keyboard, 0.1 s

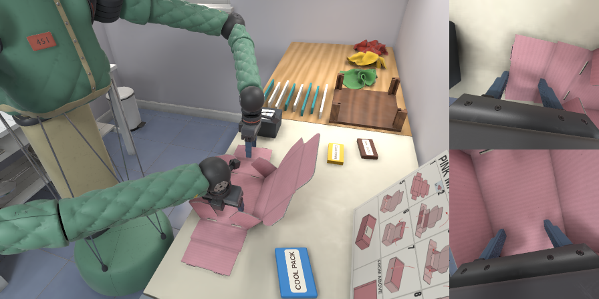R -32 681 602, 12 94 32, 94 0 -35, 80. L 61 672 876, -2 100 -5, -32 -5 -95, 62. Base. Camera 699, -4 61 79, 100 6 0

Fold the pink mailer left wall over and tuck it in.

L> a2 r10 s6 x3
